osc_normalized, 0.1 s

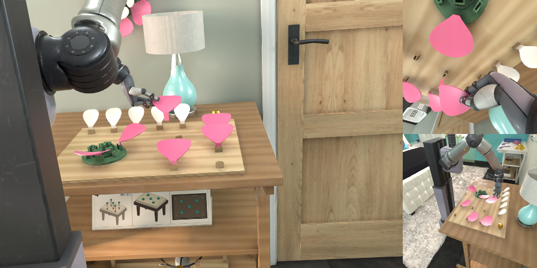R 507 -247 922, -15 -95 -29, 31 23 -92, 0, tips 13 31 105, 18 43 106, 4 43 105, -11 42 102. Base. Camera -649 -340 1237, 94 -3 -35, -6 -100 -7

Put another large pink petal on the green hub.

[-0.018, 0.144, 0.008, 0.002, 0.013, 0.004, 1.00, 0.000, 0.000, 0.000, 0.000, 0.000, 0.000, 0.000, 0.000, 0.000, 0.000, 0.000, 0.000, 0.000, 0.000, 0.000]
